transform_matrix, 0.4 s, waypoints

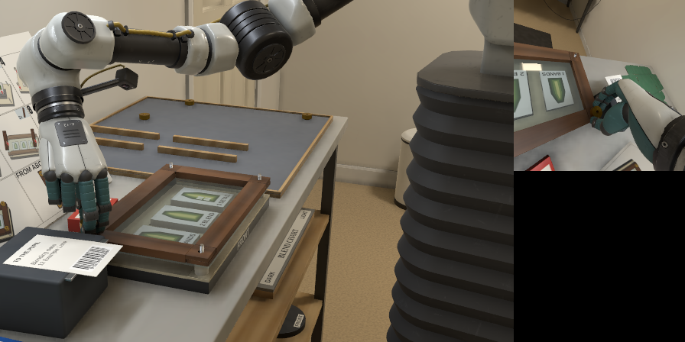R 506 -483 71, 0 0 -100, 57 82 0, 18, tips 15 27 124, 24 61 125, 6 61 125, -10 43 56, -22 42 51. Base. Camera 1090 42 434, -84 -41 -35, -44 90 3
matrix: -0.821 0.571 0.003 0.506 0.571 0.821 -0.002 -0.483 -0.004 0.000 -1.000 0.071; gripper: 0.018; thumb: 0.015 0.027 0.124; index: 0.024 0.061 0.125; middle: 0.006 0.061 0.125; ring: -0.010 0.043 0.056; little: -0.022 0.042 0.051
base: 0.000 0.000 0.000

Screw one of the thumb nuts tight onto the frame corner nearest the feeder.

matrix: -0.671 0.741 0.001 0.507 0.741 0.671 -0.001 -0.484 -0.001 0.000 -1.000 0.071; gripper: 0.003; thumb: 0.014 0.038 0.121; index: 0.023 0.057 0.124; middle: 0.006 0.053 0.121; little: -0.021 0.042 0.051
